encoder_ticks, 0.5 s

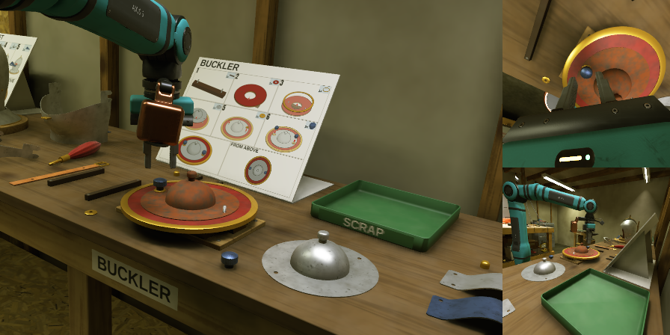R joints -42 -5 107 0 78 156, 462 364 94, 0 0 -100, 91 -41 0, 35. Camera 58 -403 342, 61 74 -28, 79 -61 7
1568,1991,3262,2049,2936,3825,35

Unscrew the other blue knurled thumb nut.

1568,1996,3299,2049,2893,3824,35
